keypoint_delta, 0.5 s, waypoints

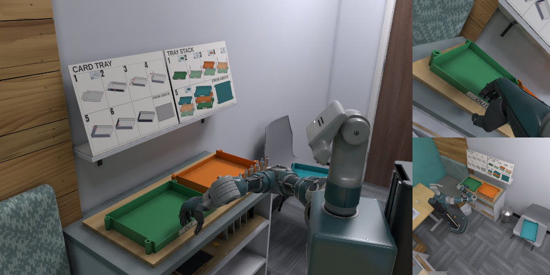R -51 726 1028, -10 99 8, -78 -13 61, 34, tips 15 22 124, 21 71 126, 4 72 126, -13 72 121, -27 74 109. Base. Camera 1566, 0 36 93, 100 0 0

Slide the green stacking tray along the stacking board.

R491500508495499503502500498t500499500i501499499m500500500r500499501l499500500 B500500500
